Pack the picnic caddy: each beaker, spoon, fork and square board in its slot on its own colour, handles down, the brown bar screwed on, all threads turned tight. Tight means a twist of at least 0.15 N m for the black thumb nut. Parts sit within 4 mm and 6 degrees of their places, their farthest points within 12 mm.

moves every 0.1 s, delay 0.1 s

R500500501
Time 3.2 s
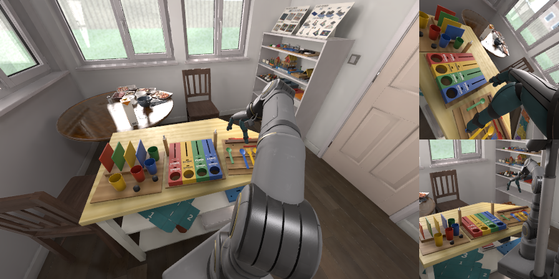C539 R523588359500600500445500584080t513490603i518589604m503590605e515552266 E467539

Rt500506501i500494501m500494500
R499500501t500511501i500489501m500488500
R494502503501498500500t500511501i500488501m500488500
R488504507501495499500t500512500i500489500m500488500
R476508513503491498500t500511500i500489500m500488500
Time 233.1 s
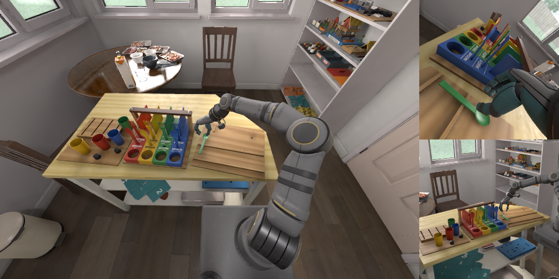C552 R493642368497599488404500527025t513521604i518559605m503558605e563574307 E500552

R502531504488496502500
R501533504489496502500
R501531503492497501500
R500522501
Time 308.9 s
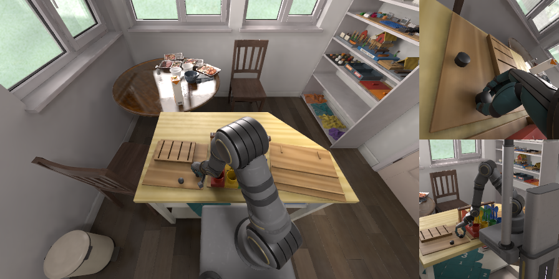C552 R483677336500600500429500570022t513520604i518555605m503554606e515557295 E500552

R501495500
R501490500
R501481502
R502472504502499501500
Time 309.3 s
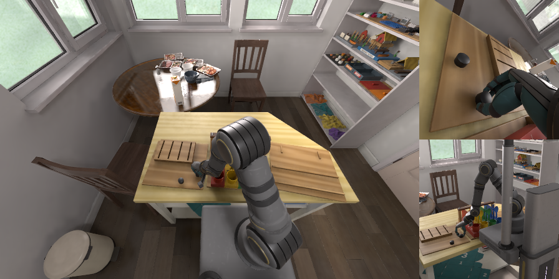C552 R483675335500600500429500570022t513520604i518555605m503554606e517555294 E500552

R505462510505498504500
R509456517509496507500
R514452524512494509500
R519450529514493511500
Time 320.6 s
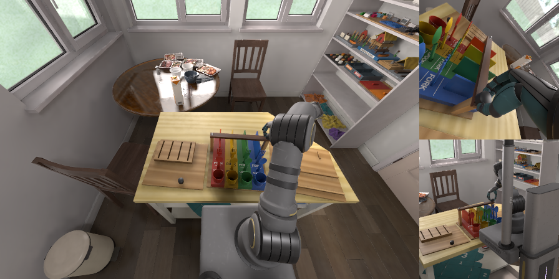C552 R573640370500600500414500552021t512520604i518554606m503553605e549564309 E500552

R500500500500563500500t502515496
R500500500500562500500
R500500500500562500500
R500500500500562500500
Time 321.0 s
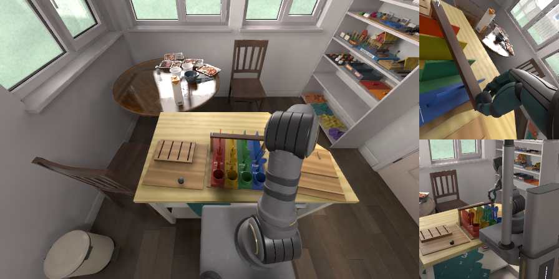C552 R573640370499600500480500598020t511520604i518554606m503554605e538552296 E500552

R500501499499563500500
R500501500499559499500
R500500500500552499500
R500499501501538498500t504512497m501495499
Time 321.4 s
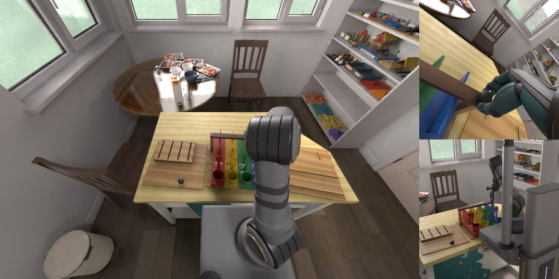C552 R574641370498600499541502591020t512522604i518555606m503554605e528551293 E500552

hold
R499499501
R499499501499502499500
hold
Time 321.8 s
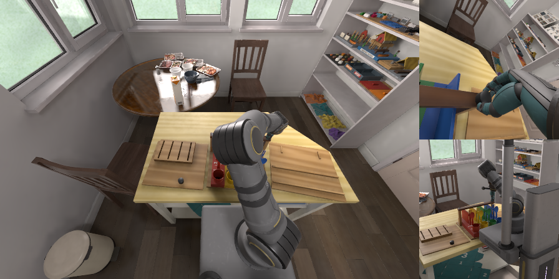C552 R574640370499600501564499577020t513521604i518555606m504554605e513558296 E500552

hold
hold
R499499501499498500500t501510498i499491497m500497499
R499499501499497500500t500503499i500497499m500499499
R499499501499495500500t500499500i500501500m500501500
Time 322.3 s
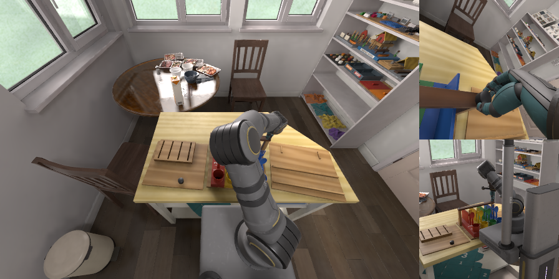C552 R574640370500600501564500577021t513521604i518555606m503554605e513558296 E500552

R499499501499494500500t500499500i500501500
R499500501499491500500t501498500i500502500m500502500
R500500500500488500500t501498500i500502500m500502500
R500501500500477500500t501494500i500507500m500507500
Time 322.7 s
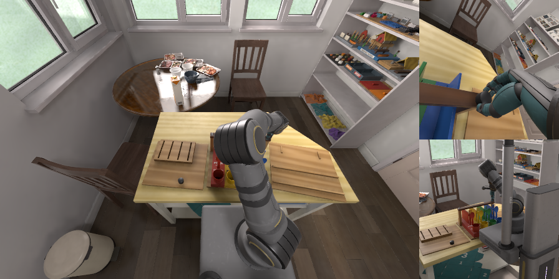C552 R573640370500600500558500582025t512519604i518557606m503556605e517556295 E500552

R500501499500466501500t500495500m500508500
R501499500500451500500t500498500i500505499m500508499
R501497501500440500500i500501499m500503500e546497504
R500496501501433500500m500499500
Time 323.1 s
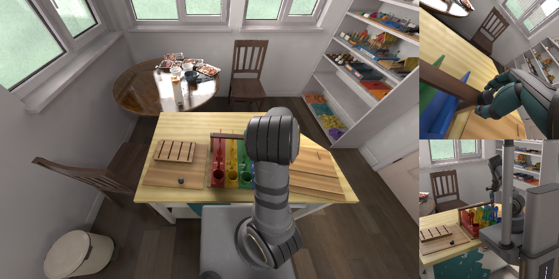C552 R573641370499600499520501598037t513515604i518563606m503565605e534550292 E500552

R500498501501430500500
R500499500501430501500
R501501499500430501500
R501502498499430501500
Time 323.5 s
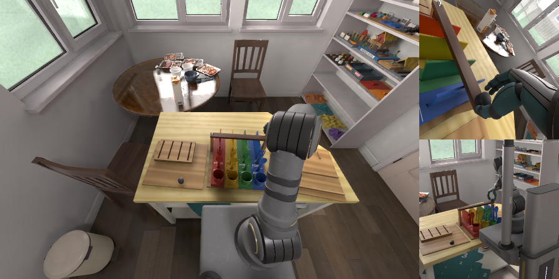C552 R573640371501600500444500583035t513515604i518563605m503563605e544557302 E500552

R501502498499430501500
R501501498499430501500
R501500498499432501500
R501500498500439501500
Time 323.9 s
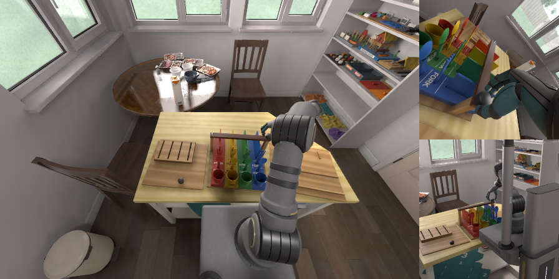C552 R573640370500600500401501515035t513515604i518563605m503563605e553572313 E500552

R501500499500449500500
R501500500500467500500
hold
R500499500
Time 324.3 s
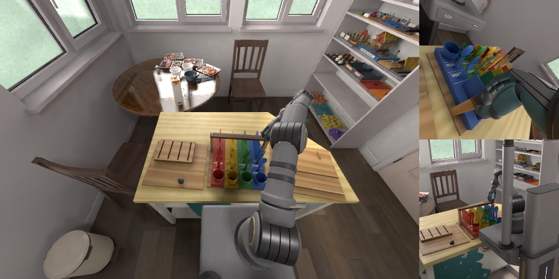C552 R574640370500600500408500461035t513515604i518563605m503563605e556581318 E500552

hold
hold
hold
Rt500505500i500495500m500495500
hold
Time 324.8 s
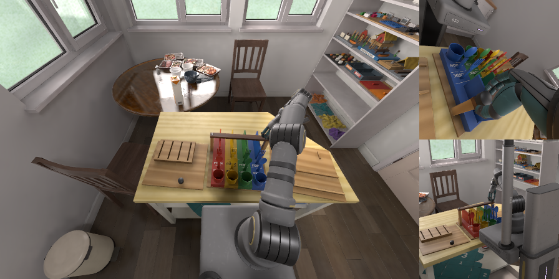C552 R574640370500600500409500460033t513516604i518562605m503562605e556581318 E500552

Rm500495500
Rt500504500i500495500m500495500
Rt500504500i500495500m500495500
Rt500499500i500499500m500495500
Rt500504499i500498499m500499499
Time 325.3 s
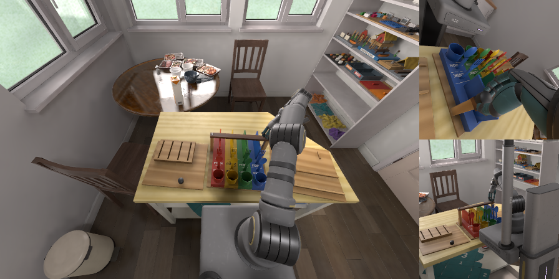C552 R574640370500600500408500460023t513520604i518557605m503556605e556581318 E500552

Rt500510497i500495498m500498498
hold
Rt500509498
R500499500500507500500i499494499m500496499
R500499500500519500500t501509498
R499499500500535500500i499493499
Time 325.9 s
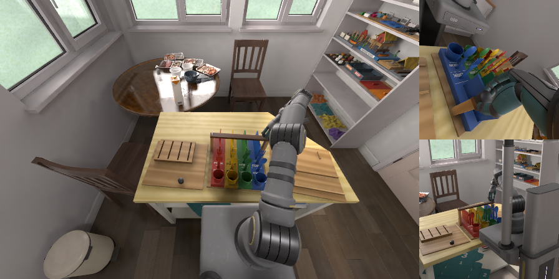C552 R574640370500600499406500467022t513521604i518557605m503556605e555580317 E500552

R499499500500549500500
R499499500500557500500
R500499500500561500500t501511498
R500499500500562500500t501512497i500493498m501497499
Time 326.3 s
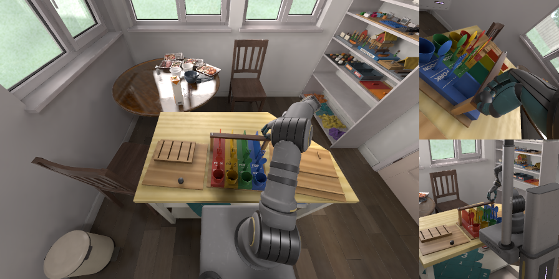C552 R573640370500600499402500518022t513521604i517556605m503555605e552571313 E500552

R500500501500563500500t501513497i500492498
R500500500500563500500
R500500500500563500500
R499499500500562500500
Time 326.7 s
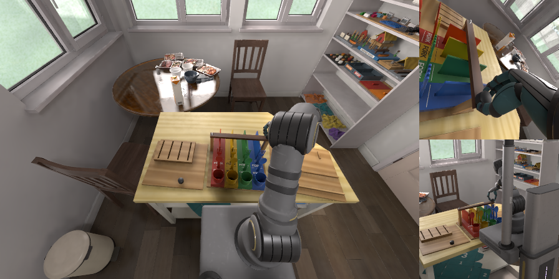C552 R573640370499600500446500584021t512521604i518555605m504555605e542556301 E500552

R500500500500562499500
R500500500500562499500
R500501500499563499500
R500501501499559500500
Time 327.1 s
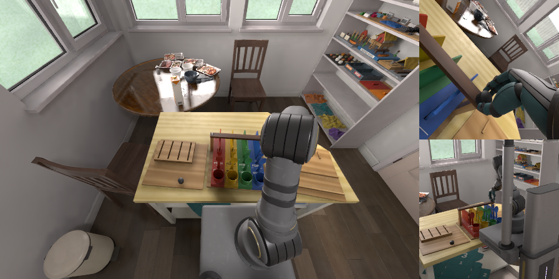C552 R573640370499600499517501599021t512522604i518556605m504556605e533550292 E500552

R500501501500552499500
R500499502501538498500
hold
hold
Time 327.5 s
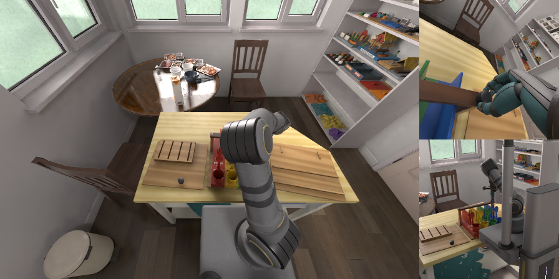C552 R574640370499600501560500580021t512522604i518556605m504556605e517555295 E500552

R500499501499502499500t504512497i499491497m500495499
hold
Rt504510498i499493498m500496499
hold
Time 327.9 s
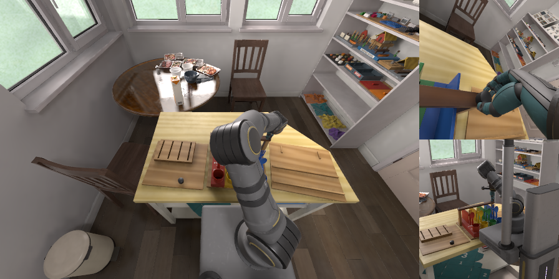C552 R574640370500600500564500577021t513522604i518556605m503555605e512559296 E500552

Rt502508498i500494499m500497499
R500499501500499500500t501503500i500498500m500499500e498502501
R500499501500497500500t499500500i500501500m500501500e499501501
R500500501500496500500t500499500
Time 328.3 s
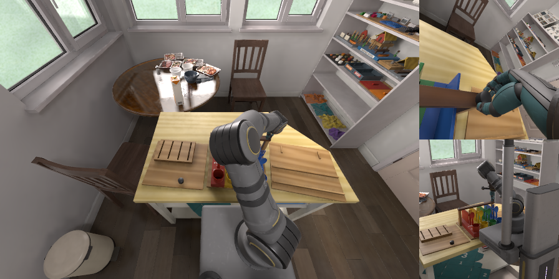C552 R574640370500600500563500578023t513520605i518557606m503556606e512559296 E500552

R500500501500495500500t500499500i500502500m500502500
R500500500500492500500t501498500i500502500m500503500
R500500500500488501500t501495500i500505500m500507500
R501501499499478501500
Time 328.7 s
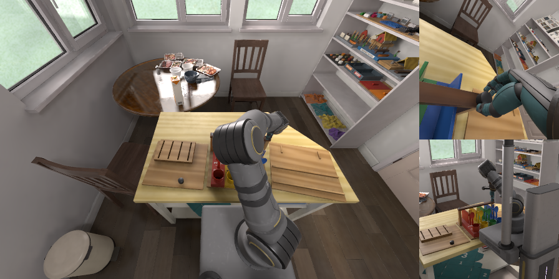C552 R573640370500600500558500582027t512519605i518559605m503559606e514558296 E500552

R501501500499466501500t500497500m500504500
R501499500500452500500
R501497500501440500500
R500497500502433500500
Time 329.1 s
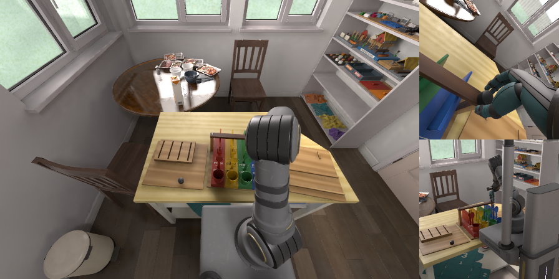C552 R573641370499600498520502598035t513515605i518563605m503563606e529551293 E500552

R500498501501430500500
R500500500501430501500
R501500499500430501500
R501501498500430501500
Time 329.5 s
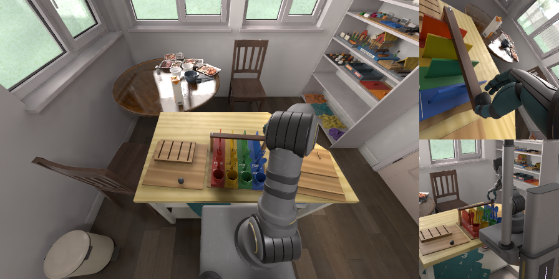C552 R573640371500600500436500577035t513515605i518563605m503563606e544557303 E500552

R501501498499430501500
R501501498499431500500
R502501498499432500500
R501500498500439500500
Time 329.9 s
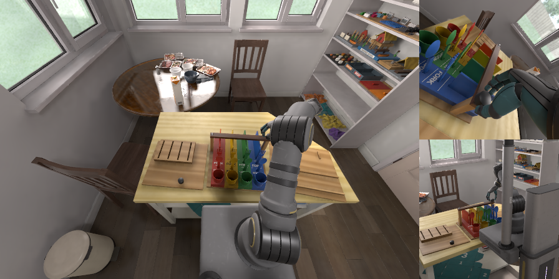C552 R573640370501600500400501506035t513515605i518563605m503563606e552572313 E500552

R501500499500449501500
R500500500500467501500
hold
hold
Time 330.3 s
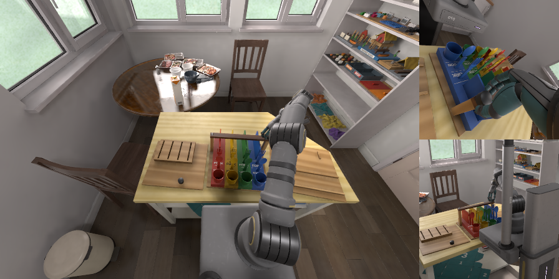C552 R574640370500600500408500462035t513515605i518563605m503563606e555581317 E500552

hold
R500499500
hold
Rt500507500i500495500m500494500
hold
Ri500495500m500494500
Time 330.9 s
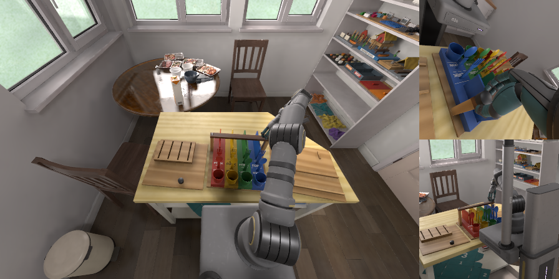C552 R574640370500600500408500460030t513518605i518561605m503561606e556582318 E500552

Rt500506500i500494500m500494500
Rt500500499i500495500m500494500
Ri500499500m500494500
Rt500506499i500497499m500498499
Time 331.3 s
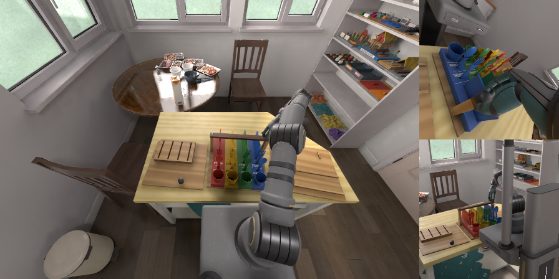C552 R574640370500600500408500460023t513519605i518556606m503555606e556582318 E500552

Rt501513497i500494498m501498498
hold
hold
R500499500500507500500i499493498m500496498
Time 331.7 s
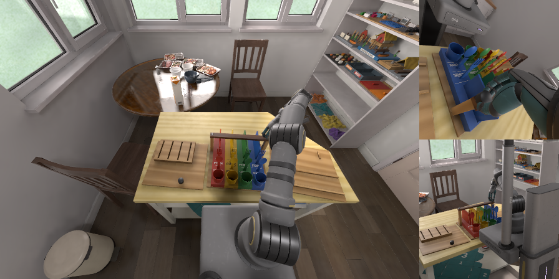C552 R574640370500600500408500460021t513522604i518556605m504556605e556582318 E500552

R499499500500519500500
R499499500500535500500
R499499500500548500500t500512497
R499499500500557500500m500496499
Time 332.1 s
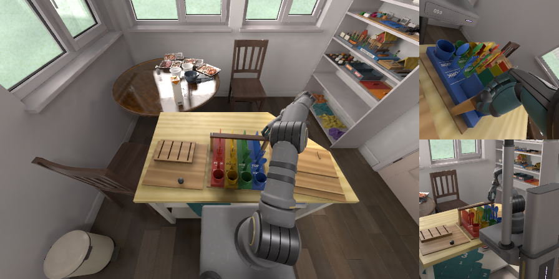C552 R574640370500600500401500484021t513521604i518556605m503555605e555578316 E500552

R499499501500561500500t500514497i500492498
R499499501500563500500t500515496i500491498m500495499
R499499501500563500500
R500499501500563500500i499492498
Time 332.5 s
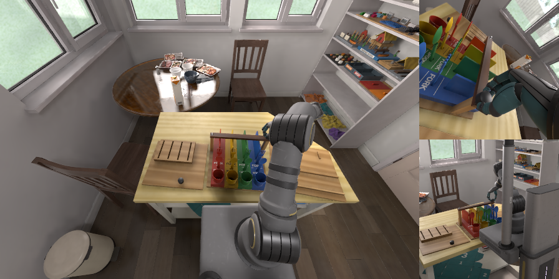C551 R573640370500600500414500552021t513521605i518555605m503555605e548565309 E500552

R500499501500562500500t501515496
R500499501500562500500
R500500501500562500500
R500500501500563500500
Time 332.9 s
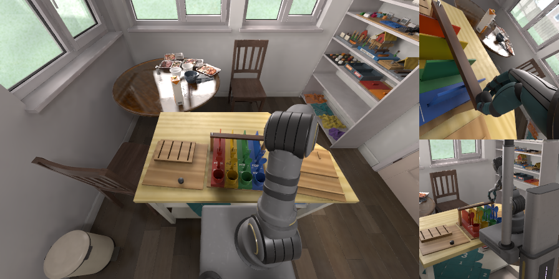C551 R573640370499600500471500596021t513521605i518555605m503555605e540554299 E500552

R500501500499563500500
R500501500499559499500
R501500501500551499500
R500499502501538498500
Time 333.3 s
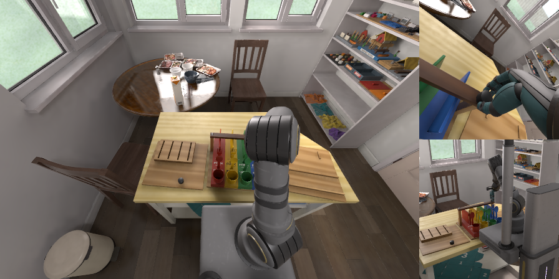C552 R573641370498600499547501588020t513523604i518556605m503556606e522553294 E500552

R500498502501522498500
hold
hold
hold
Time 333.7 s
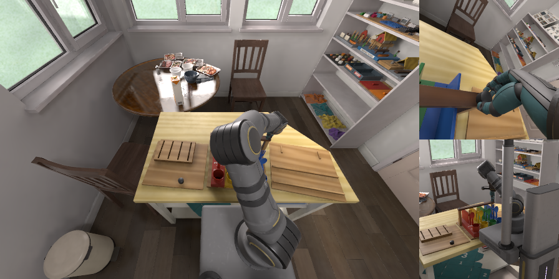C552 R574640370500600501564500577021t513522604i518556605m503556606e513559296 E500552

hold
R501499501499499500500t501507499i500495499m500497499
R501499501500498500500t500501500i500501500m500500501e500501501
R500499501500496500500t500499500m500501500
R500500500500494500500t500499500i500502500m500502500
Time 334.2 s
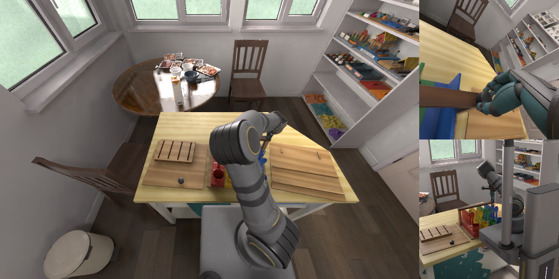C552 R574640370500600500563500578023t513520605i518556606m503556606e512559296 E500552

R500500500499492500500t500499500i500502500m500503500
R501500500499488501500t500498500i500503500m500503500
R501501500499478501500t500495500i500506500m500506500
R501501499500466501500
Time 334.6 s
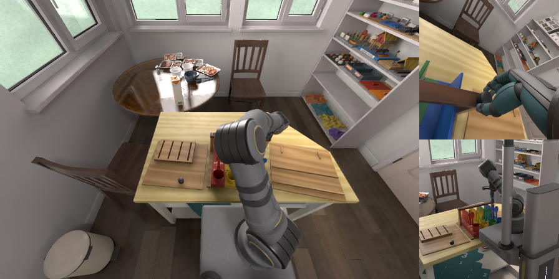C552 R573640370499600500554501584027t512519605i518559606m503559606e519555295 E500552

R501499499500452500500t500497500m501504499
R501497500501440500500
R500497501501433500500
R500498501502430500500
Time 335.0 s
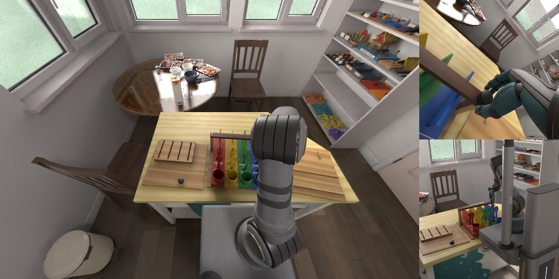C551 R573641370499600498511502599035t512515605i518563606m503563605e533551293 E500552

R500500500501430501500
R501500499500430501500m500499500
R501501498499430501500
R501501498499430501500
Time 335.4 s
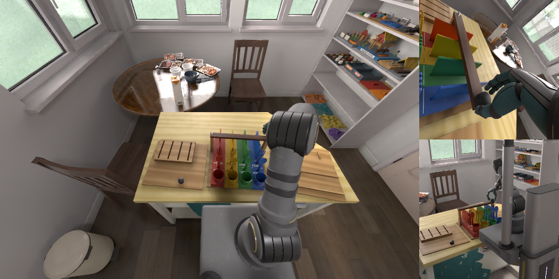C552 R573640370501600500428500570035t512515605i518563606m504563605e546561306 E500552

R501501498499431501500
R501501498499432501500
R501500499500439501500
R501500499500449500500t500501500
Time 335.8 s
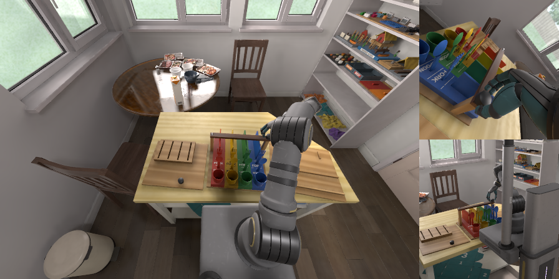C552 R574640370500600499400500496035t512515605i518563606m504563605e554576315 E500552

R500499500500467500500
hold
hold
hold
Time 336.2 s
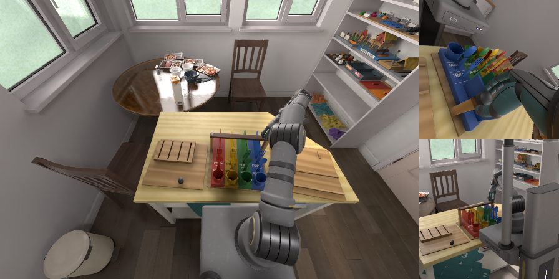C552 R574640370500600500408500460035t512516605i518563606m504563605e555582318 E500552

R500500500500500500500
hold
Rt500506500i500494500m500495500
hold
Rt500506500i500494500m500495500
Ri500494500m500495500
